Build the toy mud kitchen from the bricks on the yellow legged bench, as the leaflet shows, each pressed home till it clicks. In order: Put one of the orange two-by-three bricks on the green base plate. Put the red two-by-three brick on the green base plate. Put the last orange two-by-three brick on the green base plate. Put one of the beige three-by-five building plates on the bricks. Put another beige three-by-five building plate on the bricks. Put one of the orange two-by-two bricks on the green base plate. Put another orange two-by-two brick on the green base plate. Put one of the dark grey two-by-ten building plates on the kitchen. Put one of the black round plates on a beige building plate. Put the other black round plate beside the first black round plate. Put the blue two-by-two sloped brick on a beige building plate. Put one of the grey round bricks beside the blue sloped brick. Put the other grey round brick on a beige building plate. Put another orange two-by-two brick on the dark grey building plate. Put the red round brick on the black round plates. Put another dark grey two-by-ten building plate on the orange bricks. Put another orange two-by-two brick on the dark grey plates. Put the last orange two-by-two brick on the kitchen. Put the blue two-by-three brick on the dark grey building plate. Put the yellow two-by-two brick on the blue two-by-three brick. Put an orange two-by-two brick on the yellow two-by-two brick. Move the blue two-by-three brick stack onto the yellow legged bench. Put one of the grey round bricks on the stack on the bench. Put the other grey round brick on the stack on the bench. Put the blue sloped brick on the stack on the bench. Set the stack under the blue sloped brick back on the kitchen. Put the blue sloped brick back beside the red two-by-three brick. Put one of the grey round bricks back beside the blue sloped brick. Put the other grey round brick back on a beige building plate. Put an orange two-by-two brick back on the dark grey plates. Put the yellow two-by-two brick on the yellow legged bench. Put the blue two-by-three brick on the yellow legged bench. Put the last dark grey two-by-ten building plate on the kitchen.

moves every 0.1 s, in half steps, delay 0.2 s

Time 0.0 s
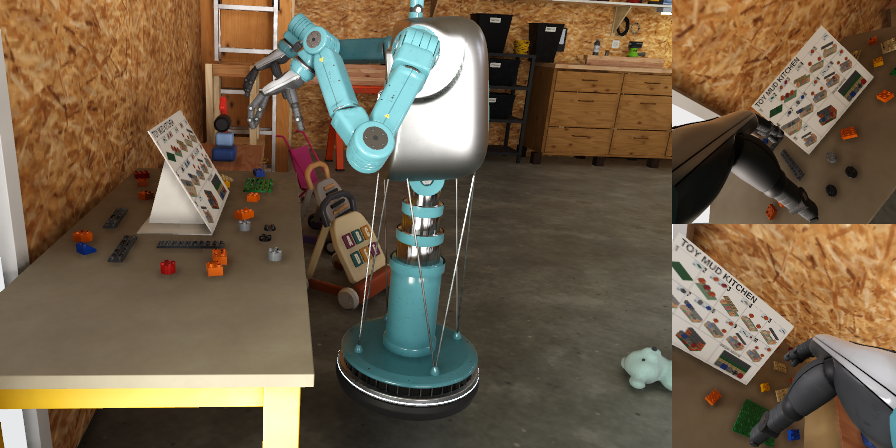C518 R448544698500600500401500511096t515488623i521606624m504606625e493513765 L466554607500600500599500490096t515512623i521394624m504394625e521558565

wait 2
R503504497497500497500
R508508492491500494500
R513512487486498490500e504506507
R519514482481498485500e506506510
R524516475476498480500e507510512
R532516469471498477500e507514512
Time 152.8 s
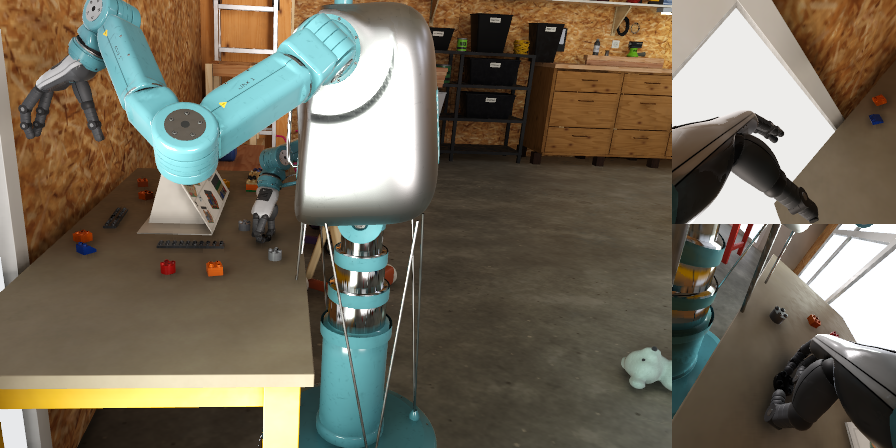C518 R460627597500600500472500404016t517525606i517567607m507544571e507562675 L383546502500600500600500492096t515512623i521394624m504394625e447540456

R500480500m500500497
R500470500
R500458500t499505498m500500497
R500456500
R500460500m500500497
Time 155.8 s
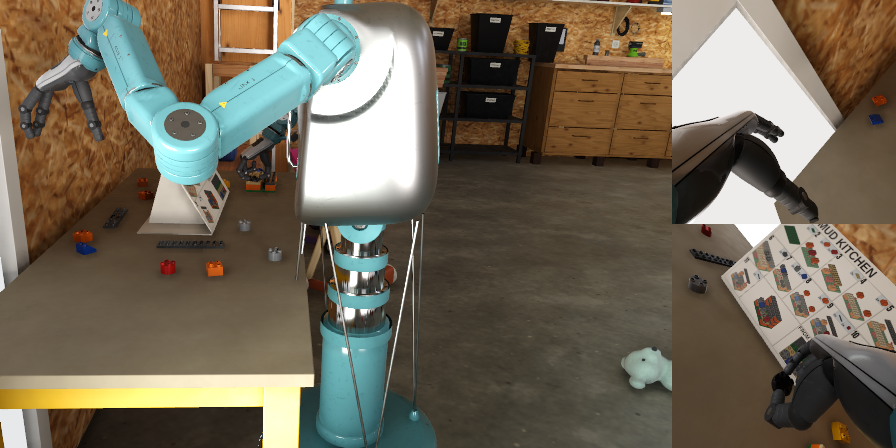C518 R441609685501600498407500462016t517525607i517567608m507545563e519519699 L383546502500600500600500492096t515512623i521394624m504394625e447540456

R476504605500532500500
R480510594500528500500
R488520561502518500500
R493526527502510500500
R499520508
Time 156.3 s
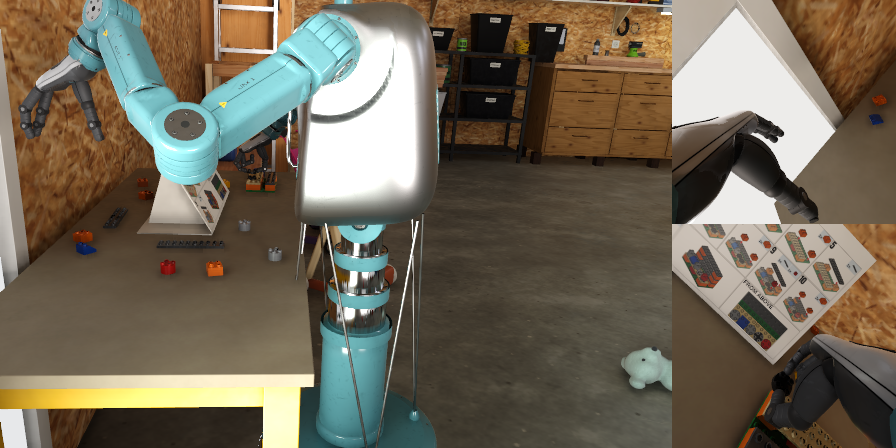C518 R435610713500600496401500489016t517525607i517567608m507545563e516527697 L383546502500600500600500492096t515512623i521394624m504394625e447540456

R499512504
R500506502
R498504500
hold
hold
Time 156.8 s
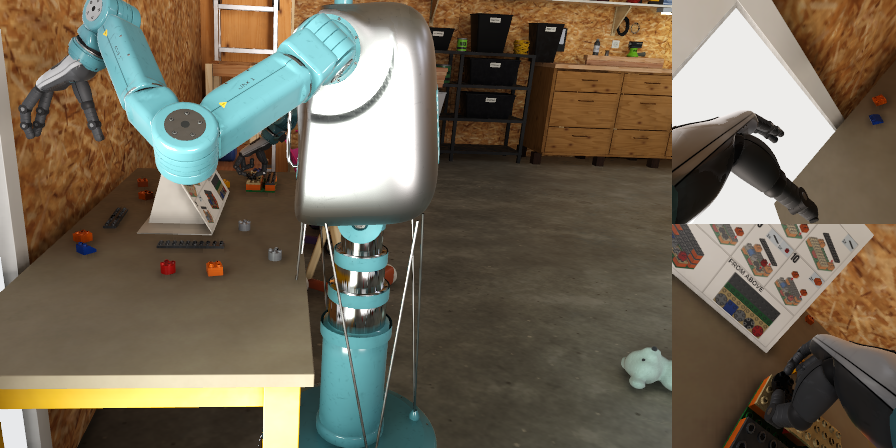C518 R434615717500600497400500493016t517525607i517567608m507545563e514532695 L383546502500600500600500492096t515512623i521394624m504394625e447540456

hold
R500502500501500494500
R500504502500500490500
R500504502500500490500
R502502502500500490500
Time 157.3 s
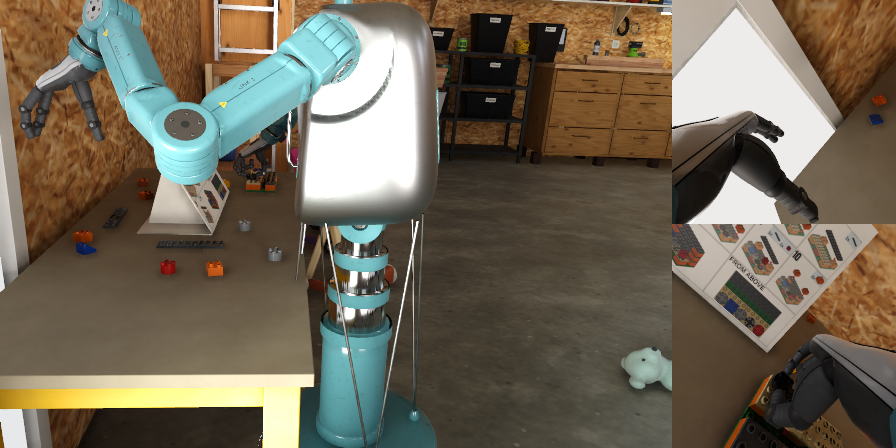C518 R434615717503600497400502493016t517525607i517567608m507545563e513532695 L383546502500600500600500492096t515512623i521394624m504394625e447540456

R500502500
R500506500
hold
hold
R500502500
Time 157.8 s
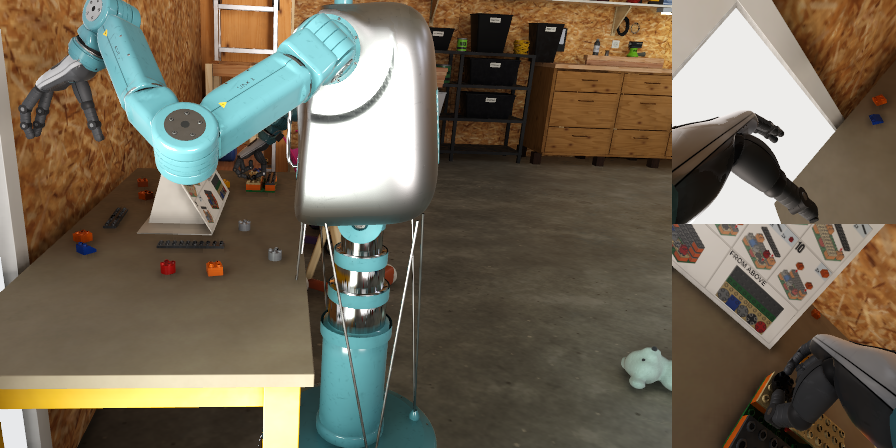C518 R434616717508600497401508493016t517525607i517567608m507545563e511533695 L383546502500600500600500492096t515512623i521394624m504394625e447540456

hold
R500502502
hold
hold
hold
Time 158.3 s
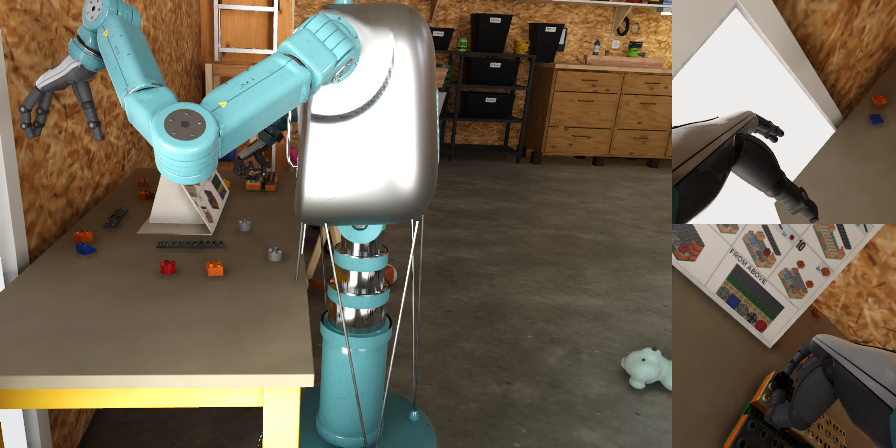C518 R434617717508600497401508493016t517525607i517567608m507545563e511534695 L383546502500600500600500492096t515512623i521394624m504394625e447540456

R500502500
R498504500
R498504498
R500504500
R502504500
R500504500
R500506500
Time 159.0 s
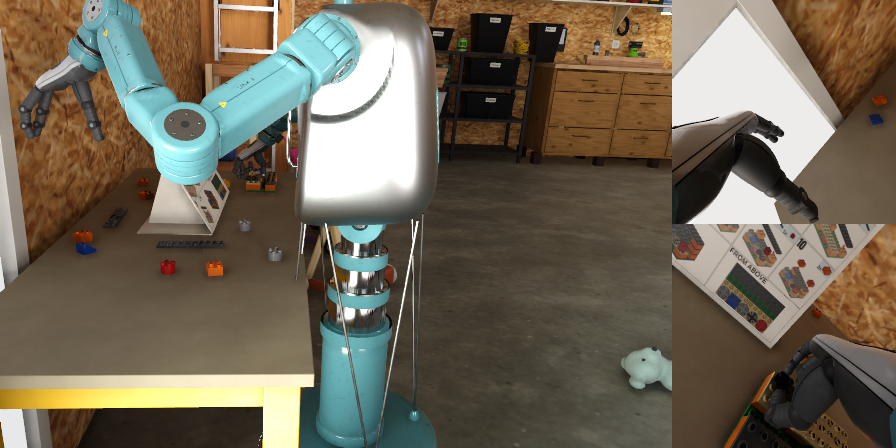C518 R434617717508600497401508493016t517525607i517567608m507545563e510534694 L383546502500600500600500492096t515512623i521394624m504394625e447540456

R500506500
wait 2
R500502500t500503499i500497499
R500500500t500500501i500499500
Rt500499500i500501500
R500500500t500498500i500502500
R502494500501500504500t500497500i500503500
R502486500503500509500t500504499i500499499m500498511
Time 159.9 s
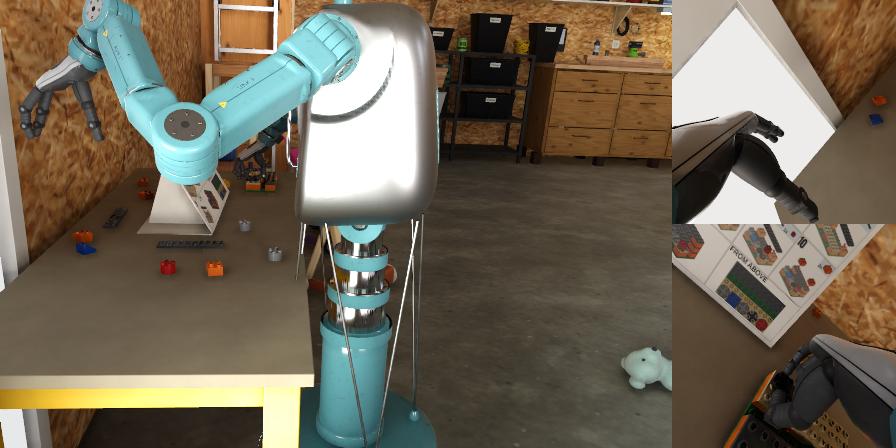C518 R434618717508600497401508493016t517525607i517567608m507545563e510535694 L383546502500600500600500492096t515512623i521394624m504394625e447540456

R504482503504500511500t501506499i500499499
R504484503504500511500t501510499i500499500
R502492502t500503500
Rt500501500
hold
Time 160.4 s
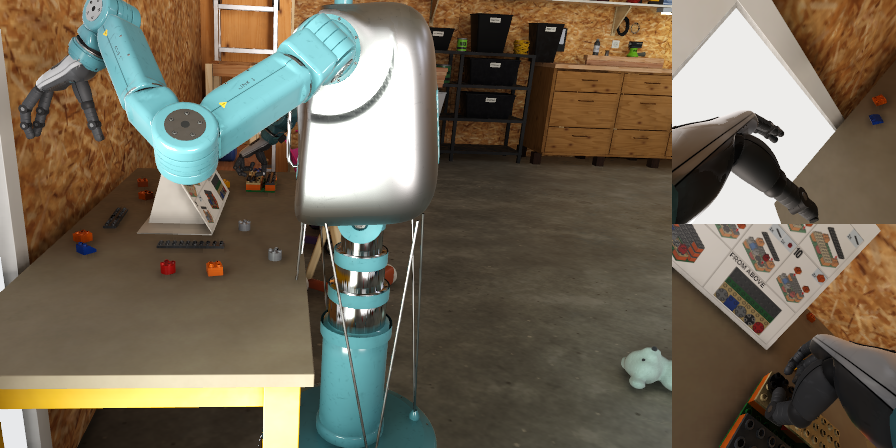C518 R435615718501600500400501493012t518529606i517568607m507543573e514532696 L383546502500600500600500492096t515512623i521394624m504394625e447540456

Rt500501500
R500502500t500502500
Rt500502500
R500506500t500502500
R500508500t500502500
R500512500
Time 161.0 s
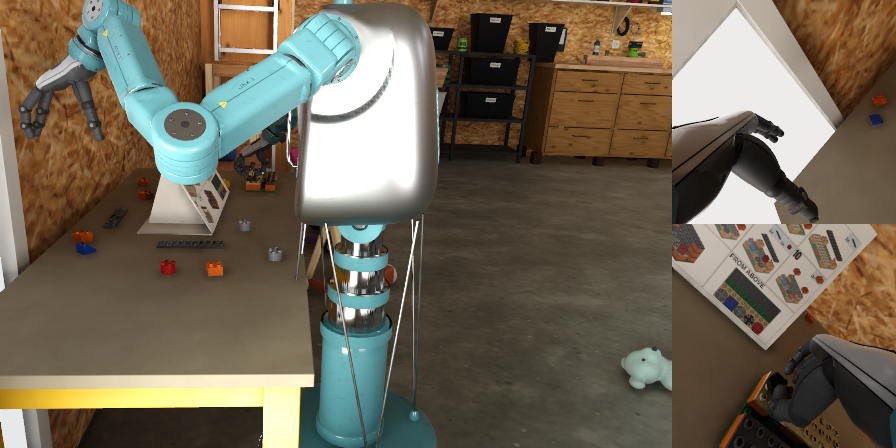C518 R435615718500600500400500493009t518531607i517568608m507543574e514532696 L383546502500600500600500492096t515512623i521394624m504394625e447540456

R500514500t500499499i500497499
R500518500t501506496i502490496m500500498e494508497
R500522500t501513493i503484492m500500497e492510497
R500522500t501515493i503484492m500500497
R504522501t501512496m500500497
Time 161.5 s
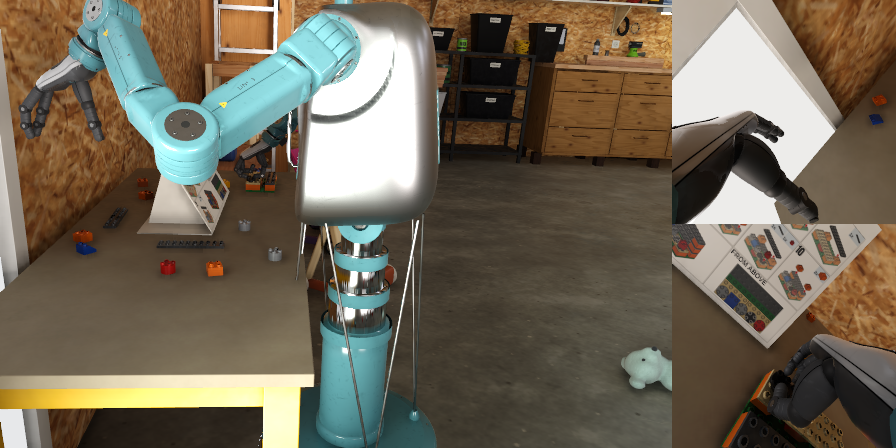C518 R434617718500600500400500493005t518534604i518565606m507543573e513534695 L383546502500600500600500492096t515512623i521394624m504394625e447540456

R506518499t500506500i501492498m500500497
Rt500503501i501493499m500500497
Rt500501502i501494500m500500497
Rt499500503i500496500m500500497
R506516499t499499502i500497500
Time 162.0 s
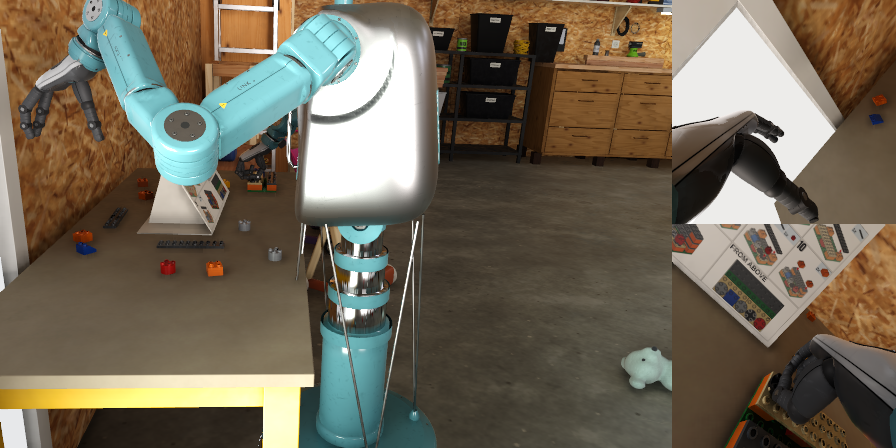C518 R434619718500600500400500494000t519545600i519557604m507543568e512535694 L383546502500600500600500492096t515512623i521394624m504394625e447540456

R506510499t499496504i500499501m500500501
R506500499t498491505i499503502m500500505
R506482499t499489505i499505503
R504462499t499489505i499506502
R499436494t499493503m500500502
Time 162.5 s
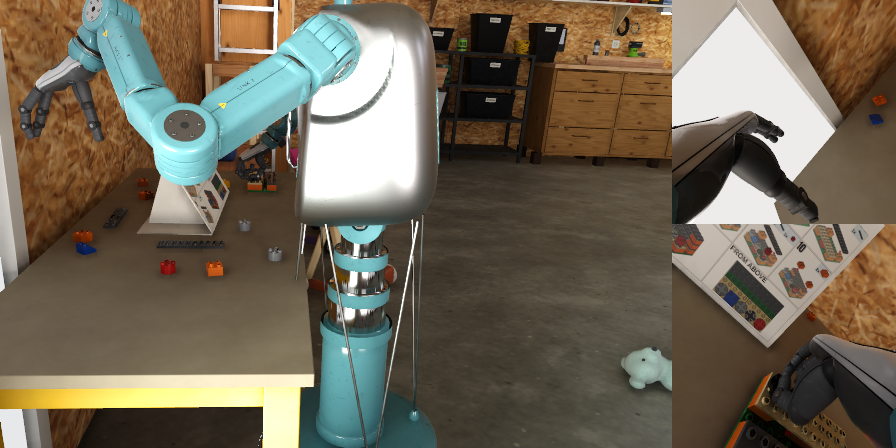C518 R434618718500600500400500493000t519542602i519557606m507543568e513534695 L383546502500600500600500492096t515512623i521394624m504394625e447540456

R494418485t500497501m499500502
R488408476m499500504
R484406465m500500502
R481408458i500499500m500501502
R479410454i500499500
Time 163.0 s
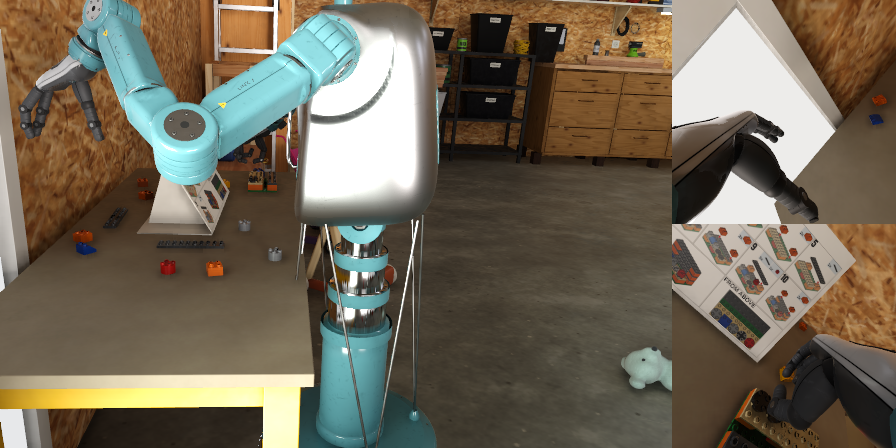C518 R433601715500600500400500493006t518532606i518563608m506543573e517520699 L383546502500600500600500492096t515512623i521394624m504394625e447540456

R478412452
R476412449
R477414447
R477414447
R476414449
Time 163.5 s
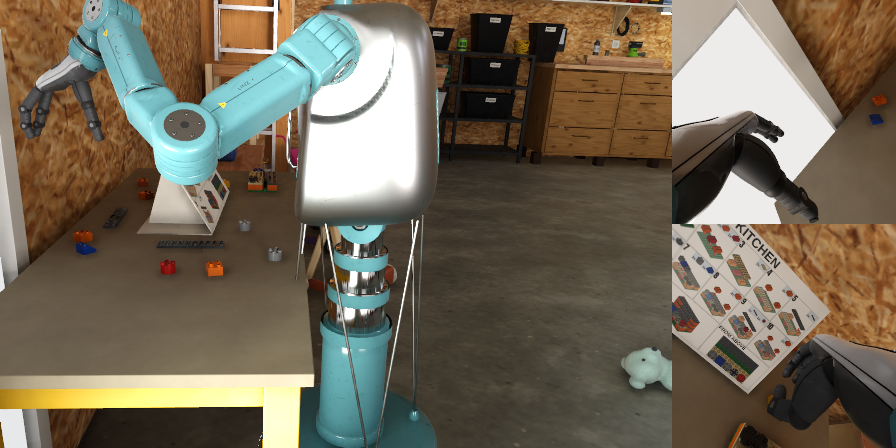C518 R428577703500600500400500493007t518531606i518562608m506544574e520508700 L383546502500600500600500492096t515512623i521394624m504394625e447540456

R476414449
R476418449
R479424454
R484442465
R488460476
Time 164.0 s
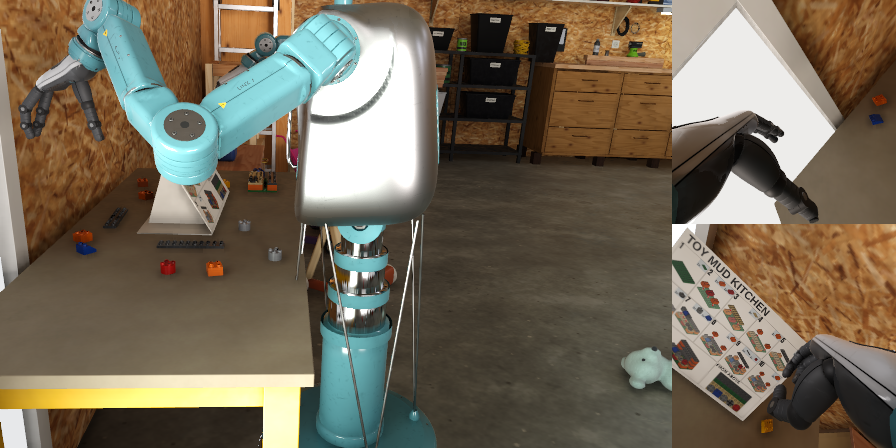C518 R421554689500600500400500493007t518531606i518562608m506544574e517510700 L383546502500600500600500492096t515512623i521394624m504394625e447540456

R494480487
hold
hold
hold
hold
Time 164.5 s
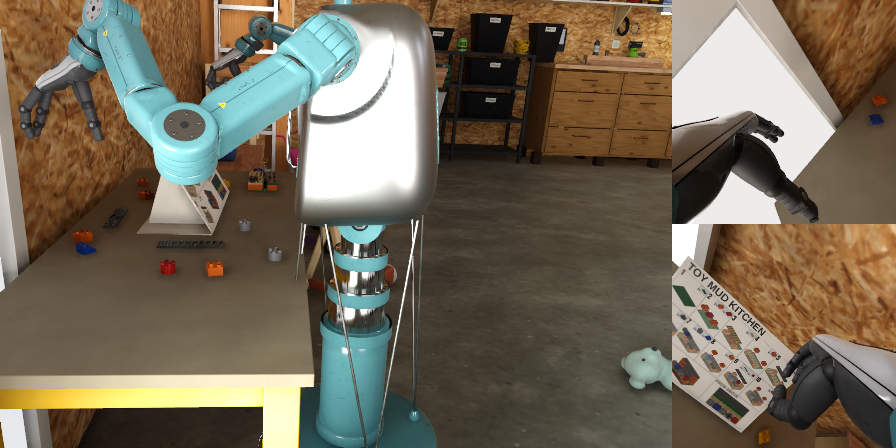C518 R419545683500600500400500493007t518531606i518562608m506544574e511515699 L383546502500600500600500492096t515512623i521394624m504394625e447540456

B500500501
R500500500 B500500508
B500500520
B500500535
B500500548
B500500559
B501500566
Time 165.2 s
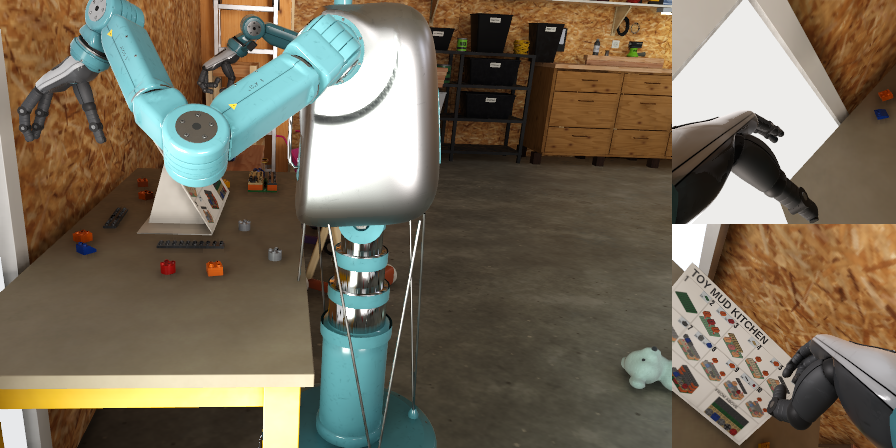C518 R412545677500600500401500487007t518531606i518562608m506544574e503515699 L387546494500600500600500497096t515512623i521394624m504394625e453540452

B501501571
B500501572
B500501570
B500500564
B500500556
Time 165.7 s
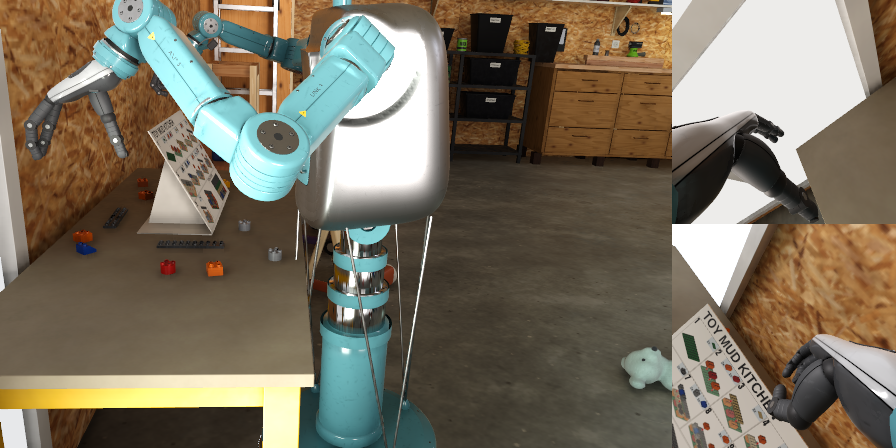C518 R386545647501600500407501463007t518531606i518562608m506544574e469515690 L407546463500600500597500522096t515512623i521394624m504394625e483540439

B500500546
B501500533
B501500518
hold
hold
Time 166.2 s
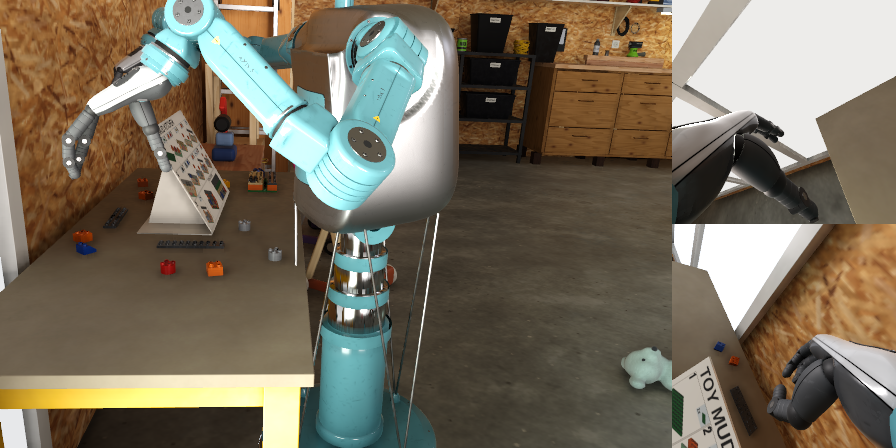C518 R373545619501600500416501446007t518531606i518562608m506544574e445515677 L429546443500600500591500541096t515512623i521394624m504394625e507540434

hold
hold
hold
Rt500500501i500501502
Rt500495507i499508510m500500508
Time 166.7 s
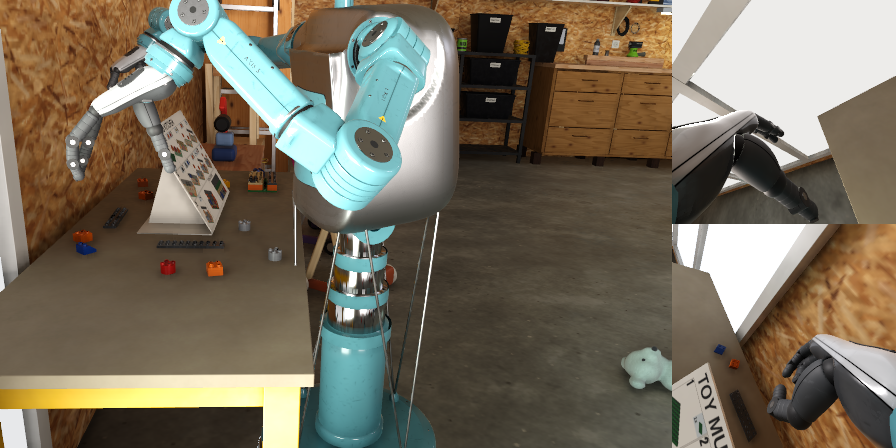C518 R372545617500600500417500445007t518531606i518562608m506544574e444515677 L430546442500600500591500542096t515512623i521394624m504394625e508540434

Rt500482516i499524517m499507529
Rt501466517i499535514m498534547
Rt500466510i502532505m498555540
Rt498476501i503515499m499549520
Rt497487498i503507499
Ri503503499m500515499
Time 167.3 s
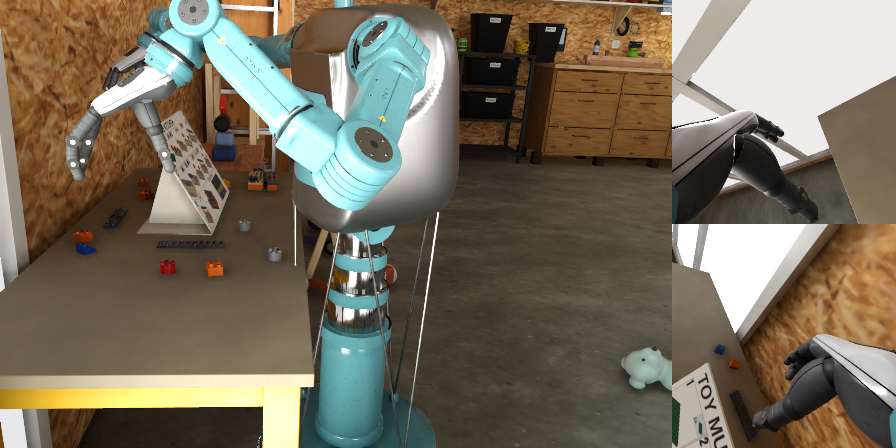C518 R372545617500600500417500445081t518496625i518601625m504584625e444515677 L430546442500600500591500542096t515512623i521394624m504394625e508540434

Rm500509500
Ri501501500
hold
hold
hold
hold
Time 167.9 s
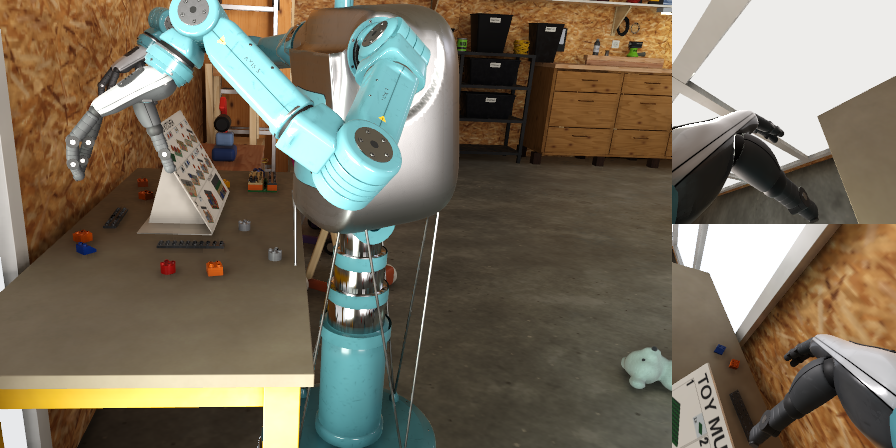C518 R372545617500600500417500445096t515487623i521606624m504606625e444515677 L430546442500600500591500542096t515512623i521394624m504394625e508540434

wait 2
R487500484500508500500t500507502i500493501m500496500
R471498463500516500500t500512502i500487501m500491500
R455498438500524500500t500514502i500486501m500488500
R444500420500532500500t500510500i500488500m500488500
R441510411500538500500t500506500i500488500m500488500
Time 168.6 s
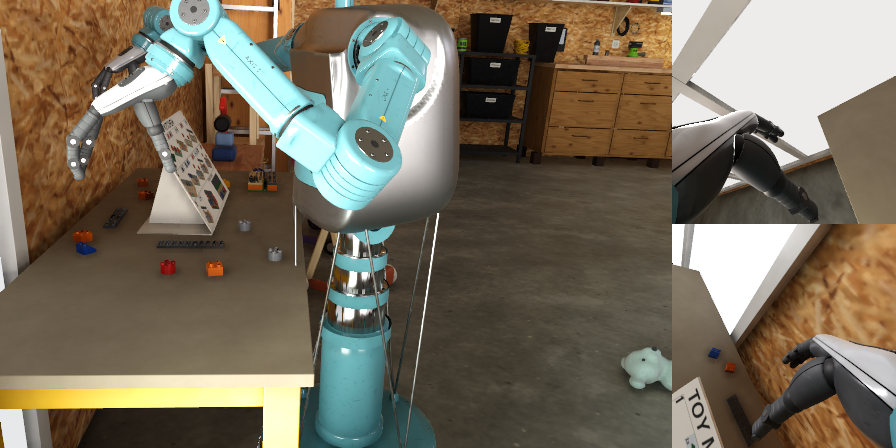C518 R368545612501600500413500451088t515495624i521595625m504600625e440520673 L430546442500600499591500542096t515512623i521394624m504394625e508540434

R445520406502538501500i500489500m500488500
R455540406502538501500t500502498i500495500m500488500
R465558410500540503500t500508499i500496500m500495500
R479576421500540503500t500510500m500495500
R493588430500538503500t500503500i500496500m500498500
